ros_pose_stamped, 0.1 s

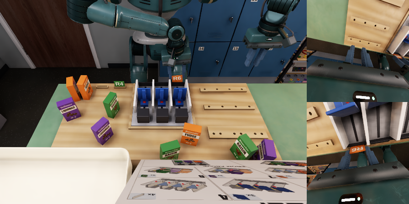R 338 71 932, -1 13 -99, -1 -99 -13, 45. L 399 330 1043, 0 0 -100, 0 -100 0, 21. Base. Camera 929 -23 1447, -65 -1 -76, 0 100 -1
right_pose: {position: {x: 0.3383, y: 0.0714, z: 0.9324}, orientation: {x: -0.998, y: 0.005, z: 0.003, w: 0.064}}
right_gripper: {position: 0.0451}
left_pose: {position: {x: 0.3986, y: 0.3296, z: 1.0428}, orientation: {x: -1.000, y: -0.001, z: 0.002, w: 0.001}}
left_gripper: {position: 0.0213}
base: {forward: 0.0000, left: 0.0000, turn_left: 0.000}

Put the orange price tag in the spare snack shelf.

right_pose: {position: {x: 0.3403, y: 0.0688, z: 0.9304}, orientation: {x: -0.998, y: 0.005, z: 0.003, w: 0.067}}
right_gripper: {position: 0.0373}
left_pose: {position: {x: 0.3986, y: 0.3299, z: 1.0427}, orientation: {x: -1.000, y: -0.001, z: 0.002, w: 0.001}}
base: {forward: -0.0002, left: 0.0001, turn_left: 0.000}
